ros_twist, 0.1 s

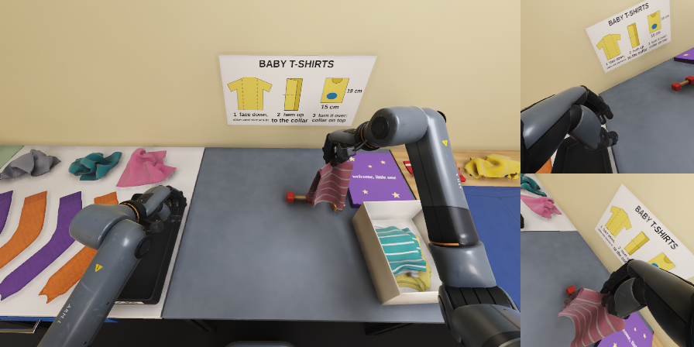R 571 -206 292, 0 -1 -100, 93 35 0, 0, tips 16 45 120, 25 59 124, 6 60 124, -13 54 121. L 461 228 212, 17 -26 -95, -98 0 -18, 24, tips 17 -27 123, 25 -67 125, 6 -67 124, -14 -67 121. Base. Head 0 49. Camera 128 0 748, 66 0 -75, 0 -100 0

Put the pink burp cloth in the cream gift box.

right_twist: {linear: {x: 0.016, y: -0.121, z: 0.015}, angular: {x: 0.01, y: 0.00, z: -0.20}}
right_gripper: {position: 0.000}
right_thumb: {thumb_x: 0.000, thumb_y: 0.000, thumb_z: 0.000}
right_index: {index_x: 0.000, index_y: 0.000, index_z: 0.000}
right_middle: {middle_x: 0.000, middle_y: 0.000, middle_z: 0.000}
right_ring: {ring_x: 0.000, ring_y: 0.000, ring_z: 0.000}
left_twist: {linear: {x: 0.000, y: 0.000, z: 0.000}, angular: {x: 0.00, y: 0.00, z: 0.00}}
left_gripper: {position: 0.024}
left_thumb: {thumb_x: 0.000, thumb_y: 0.000, thumb_z: 0.000}
left_index: {index_x: 0.000, index_y: 0.000, index_z: 0.000}
left_middle: {middle_x: 0.000, middle_y: 0.000, middle_z: 0.000}
left_ring: {ring_x: 0.000, ring_y: 0.000, ring_z: 0.000}
cmd_vel: {linear: {x: 0.000, y: 0.000}, angular: {z: 0.00}}
head: {pan: 0.00, tilt: 0.00}
